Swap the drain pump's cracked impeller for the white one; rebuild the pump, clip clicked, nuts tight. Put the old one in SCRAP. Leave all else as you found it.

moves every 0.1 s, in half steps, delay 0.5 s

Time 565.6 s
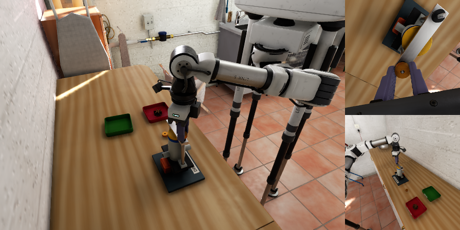C537 R507609369500600500546500589025e594573374

R500500500500620500500e499510497
R500500500500620500500e502496501
R500500500500620500500
R500500500500614500500
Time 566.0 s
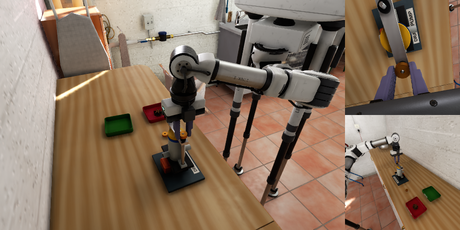C537 R507609369500600500597500526025e594573374

R500500500500606500500
R500500500500578500500
R500500500500540500500
hold
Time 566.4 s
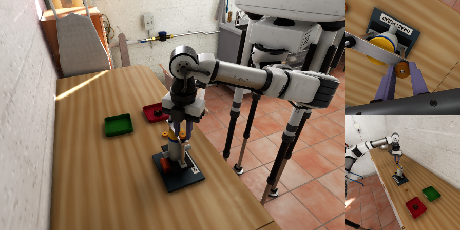C537 R507609369500600500584500446025e594573374

hold
R500500500500500500510
R500500500500500500509
hold
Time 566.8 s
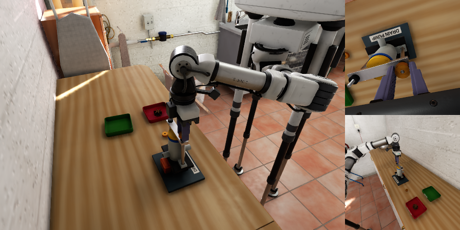C537 R507609369500600500528499404025e593576373

hold
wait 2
R500500500500494500500
R500500500500466500500e505486504
R500500500500434500500
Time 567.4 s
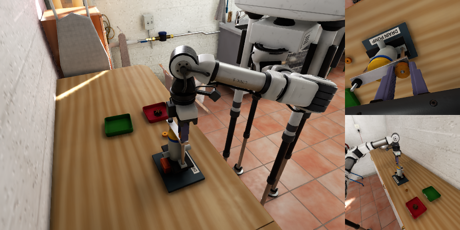C537 R507609369500600499523499403026e593576373

R500500500500406500500
R500500500500390500500
R500500500500382500500
R500500500499380502500
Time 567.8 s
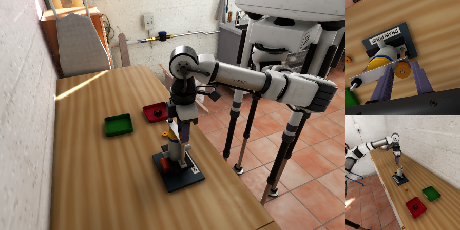C537 R507609369500600500527500404034e593576373

R500500500499380502500
R500500500500380500500
R500500500500380500500
R500500500500380500500
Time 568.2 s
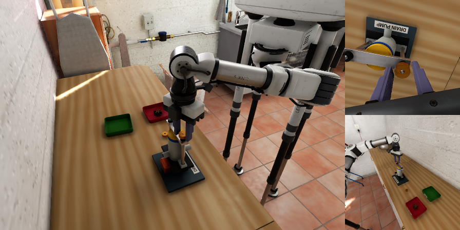C537 R507609369500600499580499441034e594572374

R500500500500380500500e503492503
R500498500502380501500
R500500500501380503500e502508496
R501500498500380500500
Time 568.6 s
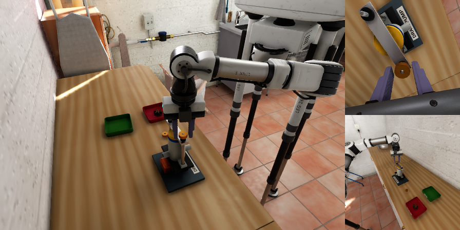C537 R507609369500600499598500520034e595567376

R500502500500380500500e499506497
R500498500500380500500e498502499
R500500500500380500500e501502498
R500500500500380500500e501504498
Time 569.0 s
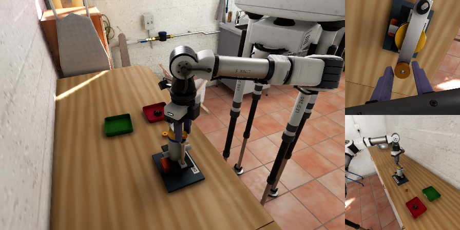C537 R507609369500600500551500586034e595563377

R500500500500380500500
R500500500500380500500e500500500
R500498500500380500500e500500500
R500502500500380500500e500500500
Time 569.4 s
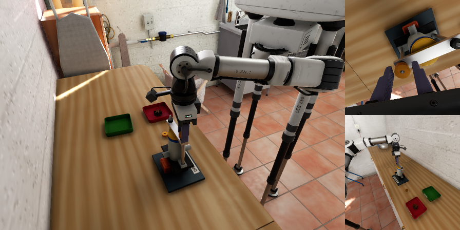C537 R507609369500600500471500596034e595564377

R500500500500380500500e500502500
R500500500500380500500
R500500500500380500500e499506497
R500500500500382500500e498500499
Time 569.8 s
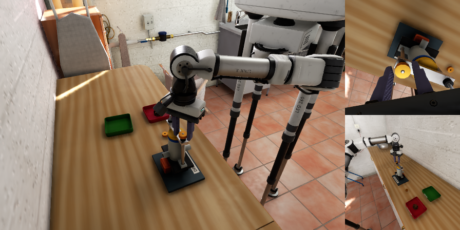C537 R507609369500600500410500543034e595563377

R500502500500394500500
R500500500500410500500
R502498501500446500500
R500498500500478500500
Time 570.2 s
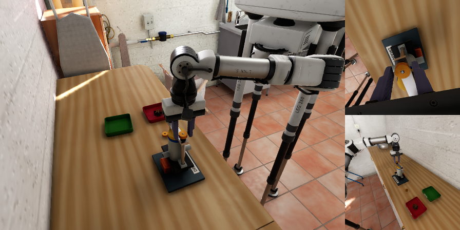C537 R507609369500600500408499462034e596563377

hold
R500502500500500500466
hold
R500500500
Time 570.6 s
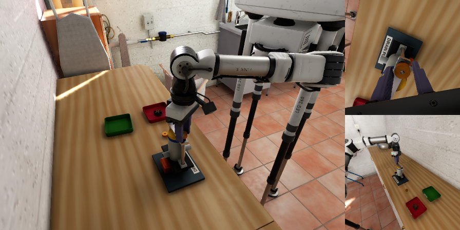C537 R507609369500600499453499411034e596561378

hold
hold
hold
hold
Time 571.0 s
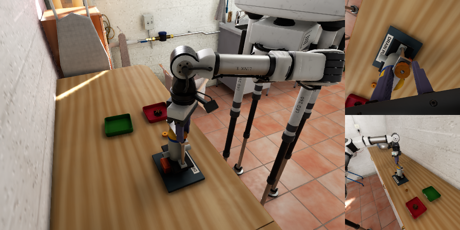C537 R507609369500600499457499410034e596560379

hold
R500500500500508500500
R500502500500542500500
R500502500500580500500
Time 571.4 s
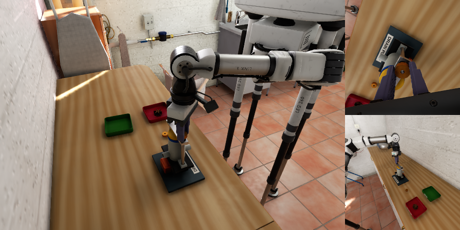C537 R507609369500600499457499410025e596560379

R500504500500608500500e496536485
R500504500500618500500
R500506500500620500500
R499508502500620500500
R499508502500620500500
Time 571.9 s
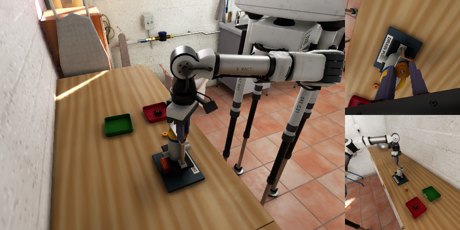C537 R507609369500600499448499415024e596561378

R499510502500620500500
R499510502500620500500
R500512500500620500500e503508497
R500514500500622500500e499506497
